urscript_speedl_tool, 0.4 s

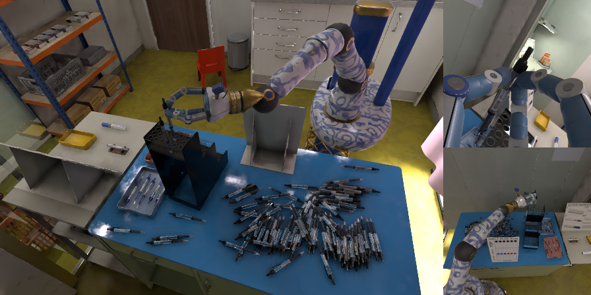R -160 403 513, -97 -10 -20, -20 1 98, 6, tips 0 -16 146, 7 5 144, -6 6 147. Base. Camera 858, -5 73 68, 100 7 0

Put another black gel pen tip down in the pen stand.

speedl(in_tool([-0.038, -0.004, 0.003, 0.00, 0.00, -0.01]), a=5)
rq_move(255)
set_thumb([0.000, 0.000, 0.000])
set_index([0.000, 0.000, 0.000])
set_middle([0.000, 0.000, 0.000])
set_base([0.000, 0.000, 0.000])
